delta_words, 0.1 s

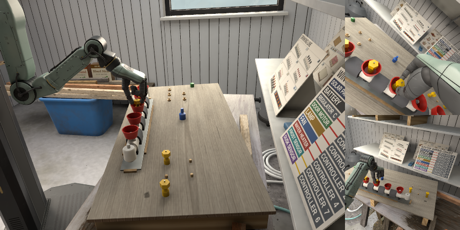R -172 414 1003, 0 100 0, 100 0 2, 11, tips 18 33 149, 21 74 151, 8 54 84, -14 50 74. Base. Camera 1264, -3 44 90, 100 7 0

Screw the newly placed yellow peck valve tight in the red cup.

R away 1 tipaway 0 open 5t502496499i500504499m500500499r500500499 B500500500
